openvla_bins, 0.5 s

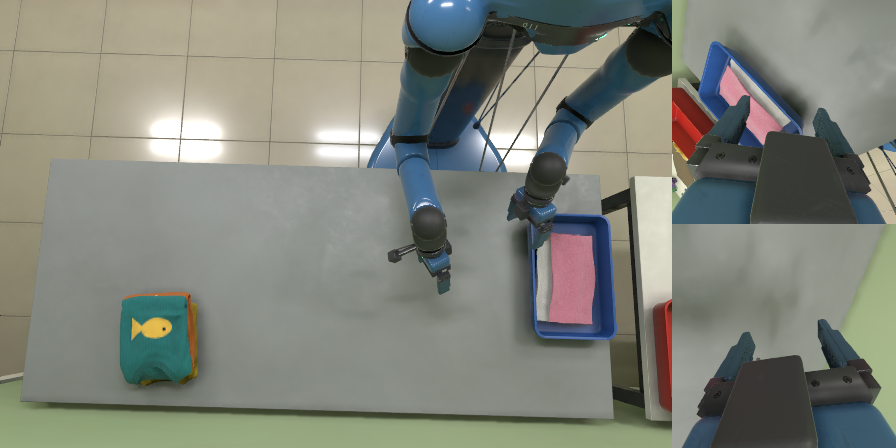R 244 122 1291, 20 55 81, 38 72 -58, 92. L 481 14 1314, 6 61 79, -41 -71 58, 92. Base. Camera 1452, 1 -17 -99

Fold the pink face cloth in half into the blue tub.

84 95 129 123 143 173 249 110 139 123 124 147 170 249 128 128 128
